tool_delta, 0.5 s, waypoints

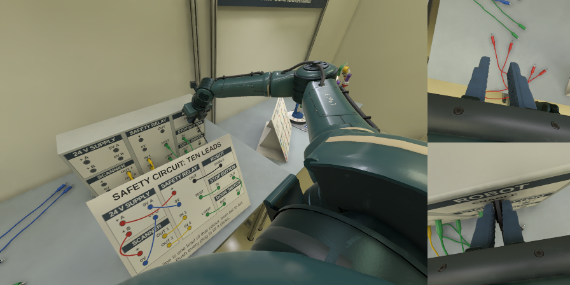R -100 370 599, -37 82 43, 76 0 65, 11. L -509 217 -133, -31 89 35, 75 0 66, 25. Base. Head -41 40. Camera 584, 0 64 77, 100 0 0

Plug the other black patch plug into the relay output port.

R501500500500502500510 L500500500 B500500500
